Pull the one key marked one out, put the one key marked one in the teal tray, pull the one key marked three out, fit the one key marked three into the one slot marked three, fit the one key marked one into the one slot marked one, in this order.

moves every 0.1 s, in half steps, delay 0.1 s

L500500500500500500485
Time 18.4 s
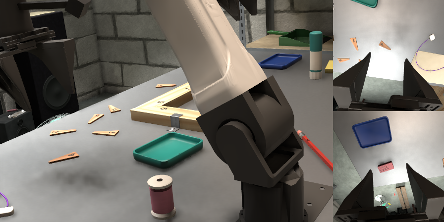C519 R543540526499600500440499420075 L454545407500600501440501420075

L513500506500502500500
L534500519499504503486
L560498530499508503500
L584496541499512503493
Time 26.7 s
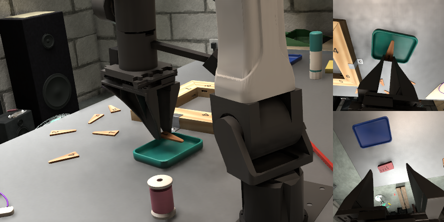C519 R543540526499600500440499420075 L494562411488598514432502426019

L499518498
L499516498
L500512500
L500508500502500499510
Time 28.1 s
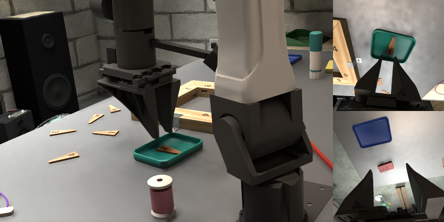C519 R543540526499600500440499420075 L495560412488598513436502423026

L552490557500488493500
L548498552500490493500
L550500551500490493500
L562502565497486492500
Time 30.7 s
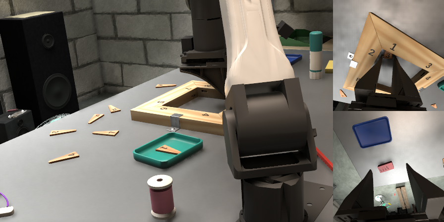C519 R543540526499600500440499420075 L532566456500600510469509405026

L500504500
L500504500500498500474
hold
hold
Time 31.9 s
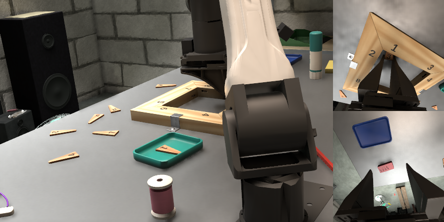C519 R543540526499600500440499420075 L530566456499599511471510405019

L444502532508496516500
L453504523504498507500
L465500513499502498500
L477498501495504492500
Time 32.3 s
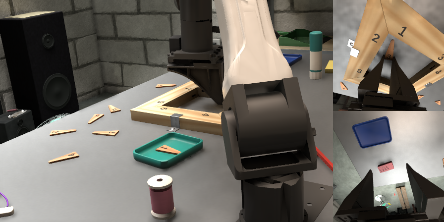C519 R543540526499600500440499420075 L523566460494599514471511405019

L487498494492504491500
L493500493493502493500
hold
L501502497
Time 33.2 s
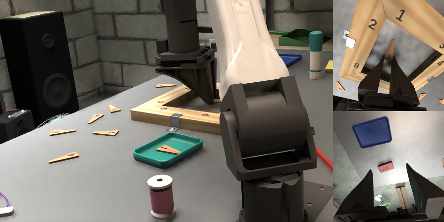C519 R543540526499600500440499420075 L519566459499600510467509406019

L487492480502538503500
L487496480502538503500
L489498479501538504500
L490502478501538504500
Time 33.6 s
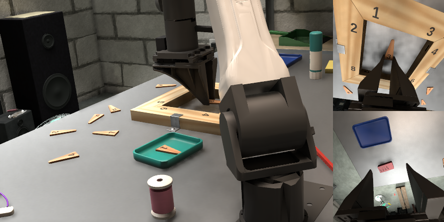C519 R543540526499600500440499420075 L517565455499599510446508416019

L489502476501536504500
L489504476502536506500
L490504478499534506500
L489504483501526504500
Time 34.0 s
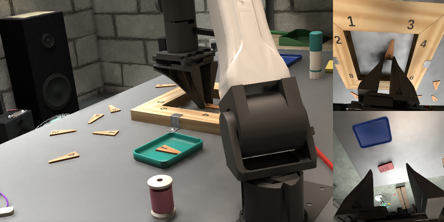C519 R543540526499600500440499420075 L515565450499599510428506431019

L491502489501518504500
L494502494
hold
hold
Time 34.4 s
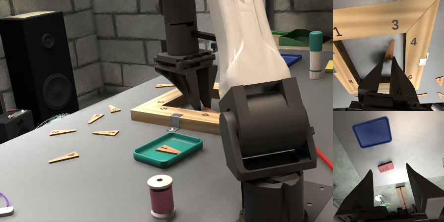C519 R543540526499600500440499420075 L514566448498599510419504441019

hold
L502498496
L507498493
L508498490503500501500
L508500490
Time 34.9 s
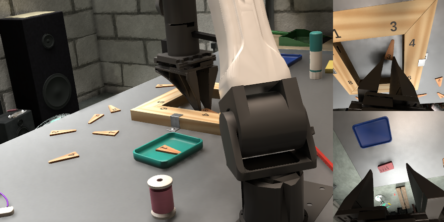C519 R543540526499600500440499420075 L515566447498599510419504442019

L506500491
L506500494
L506500494
L505502492
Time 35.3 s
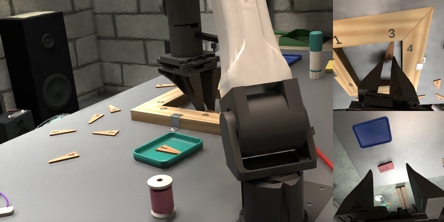C519 R543540526499600500440499420075 L516566445498599511419504442019

L505502490
L507500488499500498500
L514500477495500496500
L521498462488500493500
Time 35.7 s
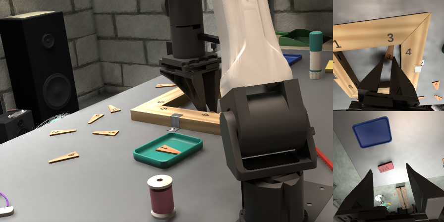C519 R543540526499600500440499420075 L517567443498599511419504442019

L525496448483500492500
L531496430476502489500
L534492413468502488500
L536490402460502486500
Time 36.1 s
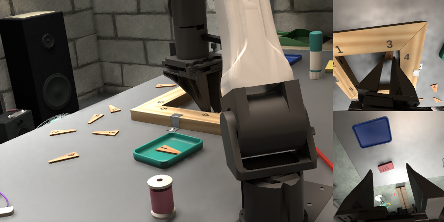C519 R543540526499600500440499420075 L520567441500599510419506442019

L533488397456502484500
L534488394454500485500
L526490409461500487500
L518492429468500492500
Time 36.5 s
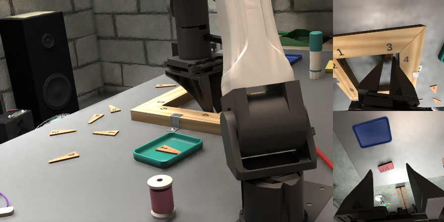C519 R543540526499600500440499420075 L521567440501599510419506442019

L508496447478500495500
L500498467484498498500
L492500491494498502500
L488502510503500505500
L490502514
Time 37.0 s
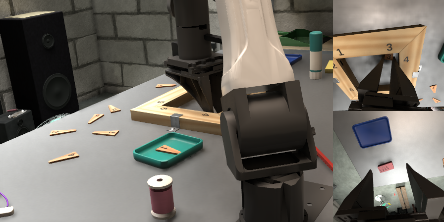C519 R543540526499600500440499420075 L519567441498599511419505441019

L492502513
L493500512
hold
L493500512505500504510
L493500512505500504507
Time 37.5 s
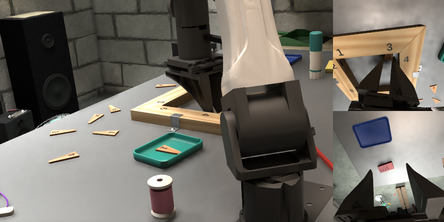C519 R543540526499600500440499420075 L519567441498599510419505441019

hold
hold
L498496504
L502476499499498498500
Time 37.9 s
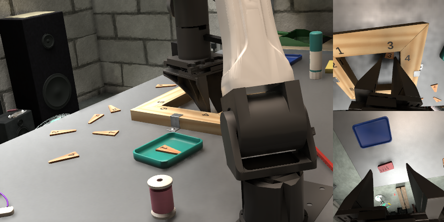C519 R543540526499600500440499420075 L519567442498599511419505441026

L501452490498496497500
L486442471498494497500
L464450452497492499500
L445468434500490500500
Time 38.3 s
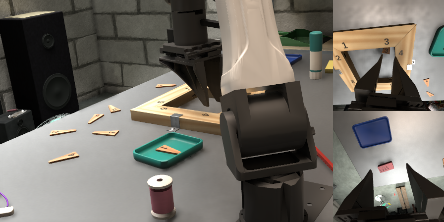C519 R543540526499600500440499420075 L517559438499599510421505439026

L434486421501488502500
L425498415501488502500
L421502416501488502500
L430504422501490502500
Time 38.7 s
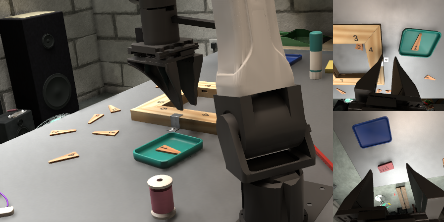C519 R543540526499600500440499420075 L504556423497599510426504433026

L443508432501490502500
L465518454500490500500
L484526475500492500500
L493524490500494500500
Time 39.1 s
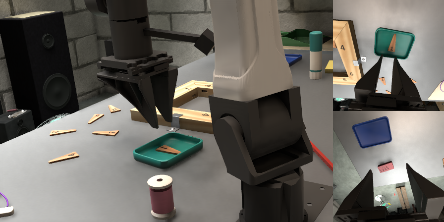C519 R543540526499600500440499420075 L494559412495599509431503428026

L497516495502496499500
hold
L500504500
hold
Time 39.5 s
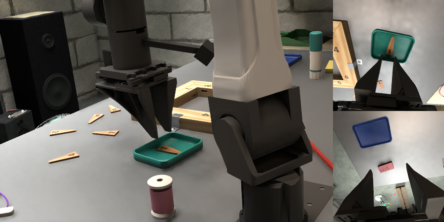C519 R543540526499600500440499420075 L493561411495599509432503427026

hold
L497510499498500501500
L495520496497500502500
L496524498
L499522498
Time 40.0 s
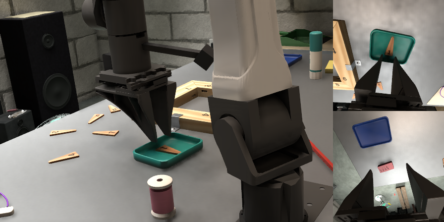C519 R543540526499600500440499420075 L493563410494600508432502426026

L500518500
L501514497
L499510498
L499508498
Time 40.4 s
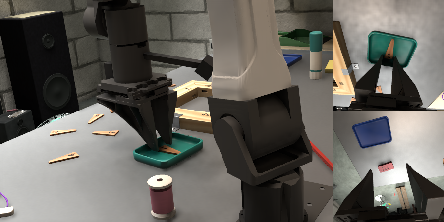C519 R543540526499600500440499420075 L493566410494600508432502427026

hold
hold
hold
L497502499500502500497
L497502499500502500496
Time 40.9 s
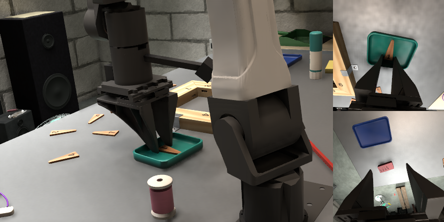C519 R543540526499600500440499420075 L493567410494600508432502426026

hold
L498502501499500503497
hold
L497502499
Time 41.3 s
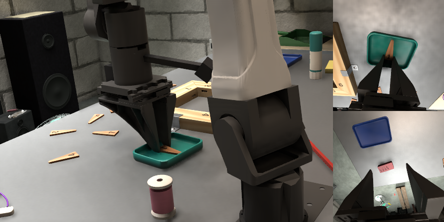C519 R543540526499600500440499420075 L493567410494600508432502427019

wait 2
L499478498500496500490
L501454502500490500490
L516442525502486499491
L531448551502484496500
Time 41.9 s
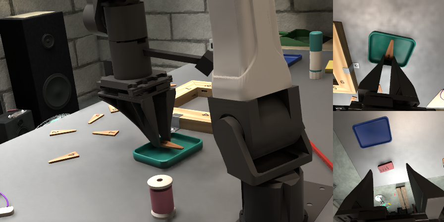C519 R543540526499600500440499420075 L494563410495600508433502425019

L549468575501484494500
L563488593502482492500
L568500601502482492500
L571504604501482494500
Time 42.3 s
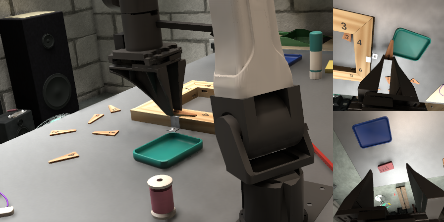C519 R543540526499600500440499420075 L501557423497600509442505419019

L568502604499482496500
L565502603498480494500
L560498595498482494500
L556500585499482496500
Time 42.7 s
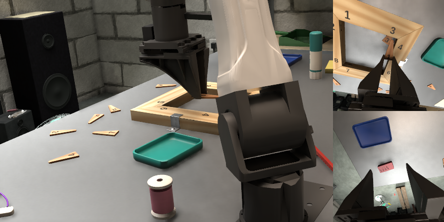C519 R543540526499600500440499420075 L514557443499599510452508413019

L545512569499484496500
L533528550499484496500
L519538528499486498500
L509540513499490498500
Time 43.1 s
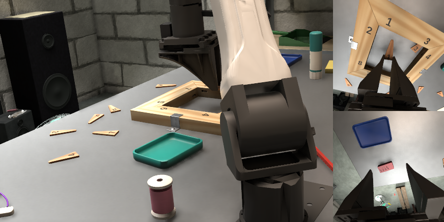C519 R543540526499600500440499420075 L522559457500599510462510408019

L502532503499492498500
L500522500
hold
L500506500
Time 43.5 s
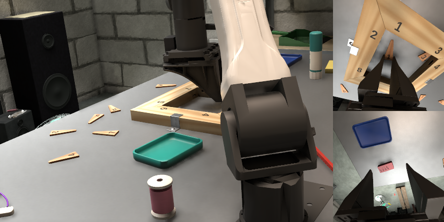C519 R543540526499600500440499420075 L523565459500599510467510406019

hold
hold
L509500499
L515498497502500499500
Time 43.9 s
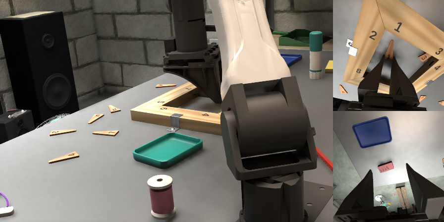C519 R543540526499600500440499420075 L523565459500600510467509406019

L515496497
L513496498
L512498500
L512498500
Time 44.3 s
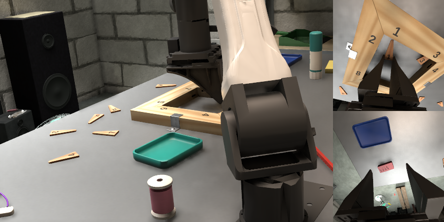C519 R543540526499600500440499420075 L525565458501599510467510406019

L509498499
L509498499
L511500495
L514498493
